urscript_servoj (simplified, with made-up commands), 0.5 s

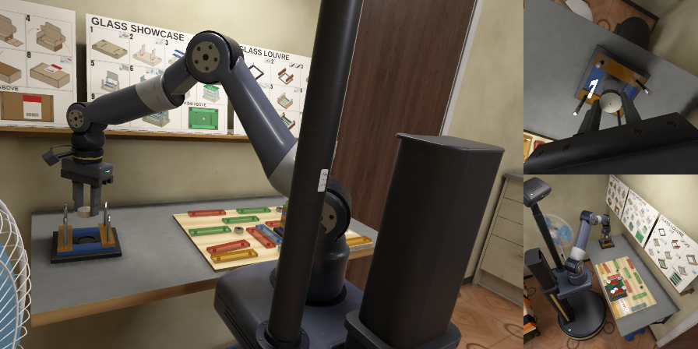R joints -43 50 64 0 66 92, 467 381 103, 0 1 -100, 76 65 1, 36. Torso joints 527. Base. Camera -428 488 463, 80 -54 -26, -52 -84 14
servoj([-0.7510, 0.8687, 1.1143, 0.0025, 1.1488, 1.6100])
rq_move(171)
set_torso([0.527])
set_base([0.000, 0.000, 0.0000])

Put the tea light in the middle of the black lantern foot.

servoj([-0.7471, 0.9413, 1.1390, 0.0025, 1.0515, 1.6056])
rq_move(192)
set_base([0.000, 0.000, -0.0004])
